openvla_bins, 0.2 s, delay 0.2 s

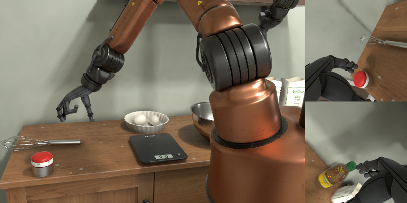R 434 -223 1185, -3 96 29, -26 -29 92, 81, tips 13 -10 103, 18 89 104, 3 90 105, -11 90 102. L -233 51 894, -1 96 29, 100 3 -5, 77, tips 12 6 105, 20 -84 105, 5 -85 105, -9 -34 56. Camera 1280, 3 -96 -29

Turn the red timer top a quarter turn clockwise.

128 128 128 128 128 128 255 128 128 128 128 128 128 128 128 128 128 128 128 100 143 119 130 120 127 245 128 128 128 128 128 128 128 128 128 128 128 128
